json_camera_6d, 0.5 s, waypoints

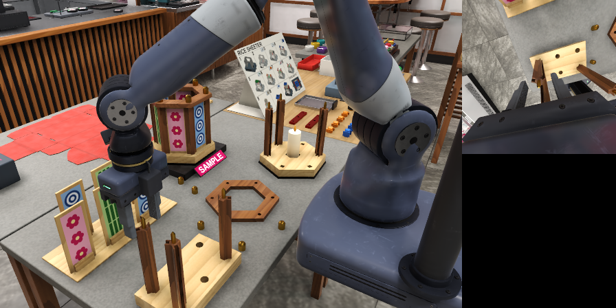R -156 119 650, 1 87 50, 54 -42 73, 50. Base. Camera 628, -1 -87 -49
{"arm": {"position": [-0.156, 0.119, 0.650], "rotation": [-0.840, -0.264, 0.474, 0.543, -0.422, 0.726], "gripper": 0.050}, "base": [0.000, 0.000, 0.000]}

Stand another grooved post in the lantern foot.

{"arm": {"position": [-0.156, 0.150, 0.668], "rotation": [-0.843, -0.260, 0.470, 0.537, -0.415, 0.734], "gripper": 0.050}, "base": [0.000, 0.000, 0.000]}
